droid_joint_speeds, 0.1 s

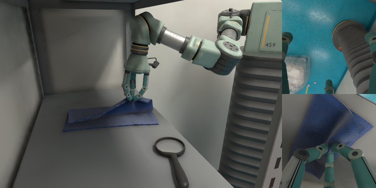R joints 71 -7 64 91 67 131 21, 514 -473 1028, 11 -12 -99, 80 61 2, 5, tips 0 -10 147, 9 6 148, -9 6 148. L joints 111 36 -96 117 -106 108 -45, 418 142 1151, 0 0 -100, 0 -100 0, 142, tips 0 82 147, 71 -41 147, -71 -41 147. Torso joints 449. Camera 1093 -154 1275, -84 -42 -34, -44 90 0

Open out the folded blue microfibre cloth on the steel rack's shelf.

[0.03, 0.10, 0.27, 0.82, 0.36, -0.03, -0.79, 1.00, 0.000, 0.000, 0.000, 0.000, 0.000, 0.000, 0.000, 0.000, 0.000, 0.00, 0.00, 0.00, -0.01, 0.00, 0.00, -0.01, 0.00, 0.000, 0.000, 0.000, 0.000, 0.000, 0.000, 0.000, 0.000, 0.000, 0.000]
